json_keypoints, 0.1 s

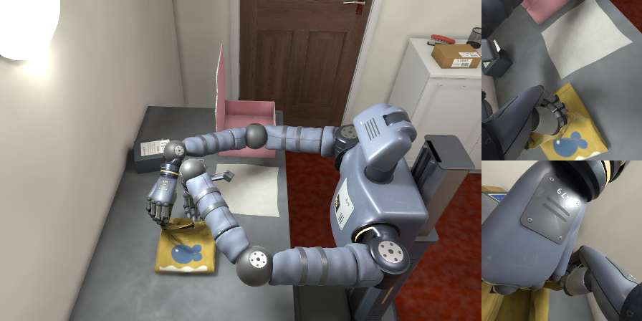R 671 20 909, 7 35 -93, 20 91 36, 0, tips 15 44 122, 21 55 125, 4 55 125, -13 50 122, -28 52 109. L 555 13 909, -6 47 -88, -11 87 48, 0, tips 17 -44 123, 21 -57 126, 4 -54 125, -12 -51 122, -28 -53 109. Base. Camera 429 723 1879, 1 -71 -70, -100 -2 1
{"right": {"points": [662.3, -22.0, 1021.4, 669.3, 10.5, 905.6, 673.2, 28.8, 912.7], "thumb": [15.4, 44.3, 122.1], "index": [21.1, 55.5, 125.3], "middle": [3.6, 54.9, 124.7], "ring": [-12.9, 50.3, 122.0], "little": [-28.0, 52.2, 109.3]}, "left": {"points": [562.9, -43.8, 1014.6, 554.3, 21.9, 914.0, 556.6, 4.5, 904.5], "thumb": [17.0, -43.5, 122.5], "index": [21.3, -57.4, 125.7], "middle": [3.8, -54.5, 124.6], "ring": [-12.4, -50.7, 121.6], "little": [-28.0, -52.6, 109.2]}, "base": [0.0, 0.0, 0.000]}

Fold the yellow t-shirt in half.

{"right": {"points": [663.8, -32.9, 1004.8, 670.6, 0.4, 889.3, 674.7, 19.1, 896.8], "thumb": [16.7, 56.1, 116.8], "index": [20.2, 45.1, 121.3], "middle": [4.0, 50.3, 122.6], "ring": [-12.9, 50.2, 122.0], "little": [-27.9, 52.1, 109.3]}, "left": {"points": [563.9, -57.2, 996.1, 555.9, 11.1, 897.3, 558.0, -6.1, 887.3], "thumb": [17.0, -57.6, 116.5], "index": [19.8, -46.7, 121.3], "middle": [4.1, -50.3, 122.6], "little": [-27.9, -52.6, 109.2]}}
